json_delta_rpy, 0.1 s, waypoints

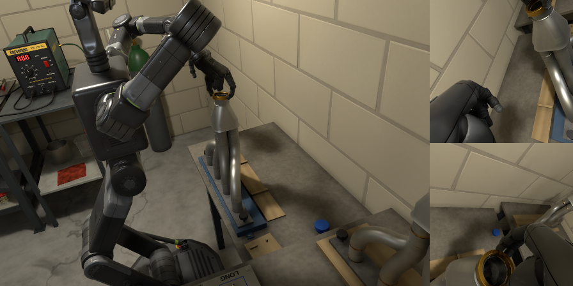R 347 -74 420, -2 1 -100, 70 -71 -2, 52, tips 16 13 124, 24 81 126, 6 80 125, -10 43 56, -22 42 51. L 354 193 397, -3 0 -100, -69 72 2, 36, tips 15 -12 124, 15 -81 125, 6 -44 74, -10 -40 66, -21 -39 59. Base. Camera 69 -1062 876, 19 82 -53, 94 -31 -13

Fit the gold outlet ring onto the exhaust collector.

{"right": {"position": {"x": 0.5, "y": -0.3, "z": -12.0}, "rotation": {"roll": -0.2, "pitch": 0.0, "yaw": -0.1}, "grip": 0.41, "thumb": {"thumb_x": 0.5, "thumb_y": 20.3, "thumb_z": -3.1}, "index": {"index_x": -1.1, "index_y": -10.2, "index_z": -1.0}, "middle": {"middle_x": -0.1, "middle_y": -11.1, "middle_z": -2.0}, "ring": {"ring_x": -0.3, "ring_y": -0.6, "ring_z": 0.2}, "little": {"little_x": 0.7, "little_y": -0.9, "little_z": 0.4}}, "left": {"position": {"x": 0.1, "y": -0.1, "z": 0.0}, "rotation": {"roll": 0.1, "pitch": 0.0, "yaw": 0.0}, "thumb": {"thumb_x": 0.5, "thumb_y": 0.3, "thumb_z": 0.0}, "index": {"index_x": 1.2, "index_y": -0.4, "index_z": -0.1}, "middle": {"middle_x": 0.0, "middle_y": 0.0, "middle_z": -0.3}, "ring": {"ring_x": -0.2, "ring_y": -0.9, "ring_z": -0.9}, "little": {"little_x": 0.3, "little_y": 0.0, "little_z": 0.1}}, "base": {"forward": -0.9, "left": 0.0, "turn_left": 0.0}}
